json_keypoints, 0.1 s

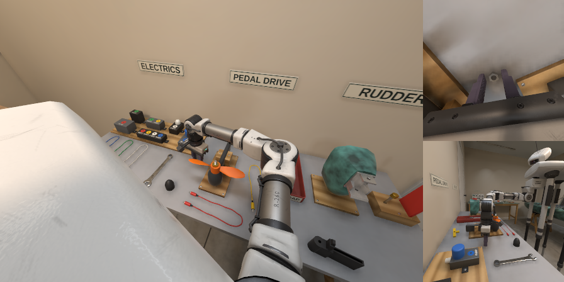R 590 475 12, 0 -1 -100, -10 100 -1, 32. Base. Camera 233 57 601, 57 51 -64, 67 -74 0
{"arm": {"points": [589.8, 476.2, 132.3, 592.6, 449.2, 12.6, 587.5, 501.0, 12.1]}, "base": [0.0, 0.0, 0.000]}

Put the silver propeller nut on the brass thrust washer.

{"arm": {"points": [589.6, 476.1, 130.8, 591.4, 459.0, 11.0, 588.5, 491.0, 10.7]}, "base": [-0.1, -0.1, 0.000]}
